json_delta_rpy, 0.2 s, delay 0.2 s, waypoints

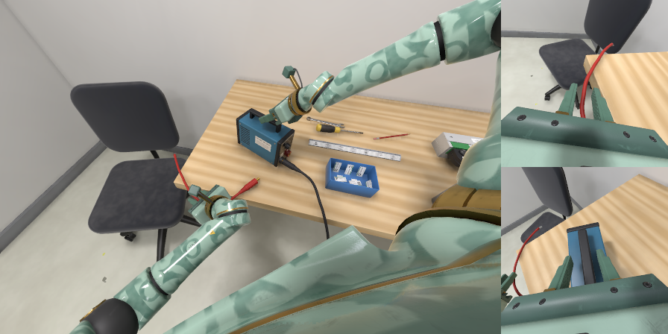R 550 -312 1023, 68 29 -68, 41 -91 2, 45. L 458 -4 868, 76 34 -55, 42 -91 1, 28. Camera 120 -34 1406, 55 -27 -79, -45 -90 0

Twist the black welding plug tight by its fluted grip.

{"right": {"position": {"x": -27.1, "y": -10.1, "z": 65.3}, "rotation": {"roll": 0.3, "pitch": 0.3, "yaw": -0.1}}, "left": {"position": {"x": 2.4, "y": 1.3, "z": -15.7}, "rotation": {"roll": -0.2, "pitch": -0.1, "yaw": -0.1}}}
